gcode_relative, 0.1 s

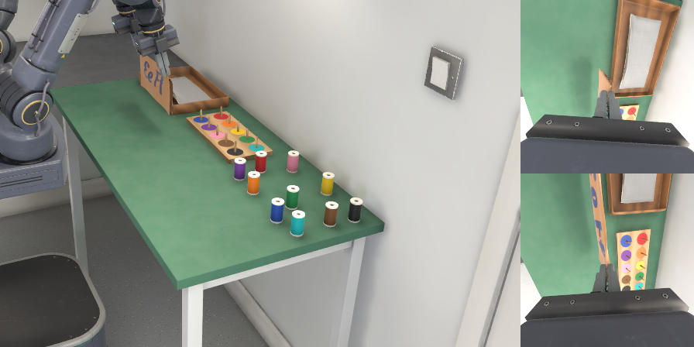R 476 -50 970, 25 0 -97, 97 0 25, 2. L 476 149 971, 25 0 -97, 97 0 25, 2. Base. Camera -158 -1697 1617, 44 76 -48, 88 -48 6

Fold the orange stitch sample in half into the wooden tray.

T1 G91 G1 X8.3 Y15.9 Z-0.1 A0.1 B-1.0 C0.1 S1.7
T2 G91 G1 X8.2 Y16.4 Z-0.1 A0.0 B-1.0 C0.0 S1.9
